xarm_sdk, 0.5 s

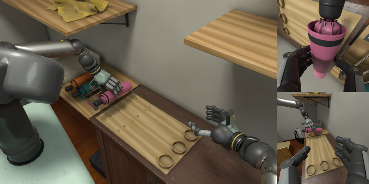R 587 -12 297, 7 97 -24, 100 -6 4, 70, tips 0 -45 145, 23 43 146, 0 43 146, -23 43 146. L 485 475 134, 35 -37 -86, -36 79 -49, 51, tips 0 35 145, 23 -32 147, 0 -34 147, -23 -34 147. Base. Camera 94 -343 901, 42 63 -65, 82 -57 -2
right.set_servo_cartesian([587.5, -11.8, 297.1, 170.7, -76.0, 95.6])
right.set_gripper_position(470)
right.move_thumb(0.0, -44.8, 144.9)
right.move_index(23.0, 42.9, 146.4)
right.move_middle(0.0, 42.6, 146.5)
right.move_ring(-23.0, 42.8, 146.3)
left.set_servo_cartesian([484.9, 475.1, 133.9, -150.3, 8.6, -150.9])
left.set_gripper_position(344)
left.move_thumb(0.0, 34.5, 144.6)
left.move_index(23.0, -32.0, 146.5)
left.move_middle(0.0, -34.1, 146.5)
left.move_ring(-23.0, -34.2, 146.7)
base.move(0.0, 0.0, 0.0)

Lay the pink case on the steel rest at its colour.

right.set_servo_cartesian([587.4, -12.1, 297.2, 170.7, -76.1, 95.6])
right.move_thumb(0.0, -43.8, 144.8)
right.move_index(23.0, 43.2, 146.4)
right.move_middle(0.0, 42.9, 146.5)
right.move_ring(-23.0, 43.2, 146.3)
left.set_servo_cartesian([466.4, 536.5, 124.3, -168.2, 16.9, -161.2])
left.set_gripper_position(244)
left.move_thumb(0.0, 5.0, 135.4)
left.move_index(23.0, -17.0, 143.5)
left.move_middle(0.0, -15.5, 142.5)
left.move_ring(-23.0, -16.2, 142.7)
base.move(0.1, 0.0, 0.0)
